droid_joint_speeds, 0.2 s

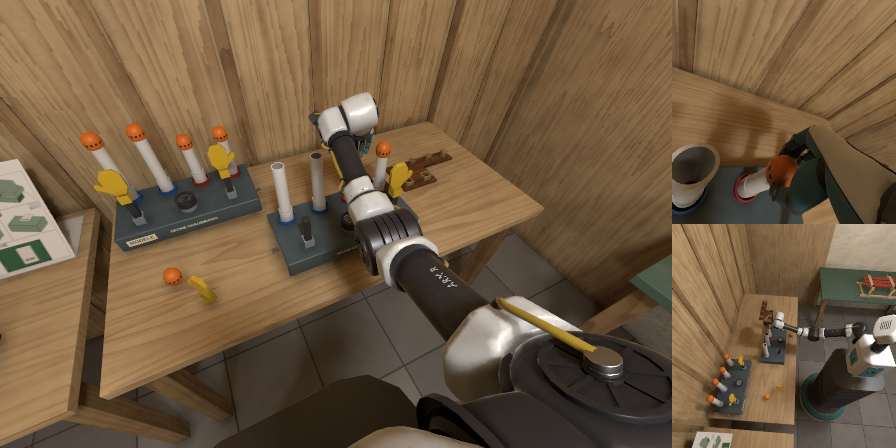R joints 55 10 51 -9 -71 24, 680 -372 225, 2 0 -100, 87 -50 2, 35, tips 15 22 124, 20 72 125, 4 72 125, -12 64 122, -28 66 109. Torso joints 420. Base. Head -25 48. Camera 61 -34 721, 60 -28 -75, -42 -91 0

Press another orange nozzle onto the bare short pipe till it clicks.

[-0.03, -0.02, -0.05, -0.08, 0.08, 0.07, 0.79, 0.000, 0.000, 0.000, 0.000, 0.000, 0.000, 0.000, 0.000, 0.000, 0.000, 0.000, 0.000, 0.000, 0.000, 0.000, -0.001, 0.000, 0.000, 0.00, 0.00, 0.00]
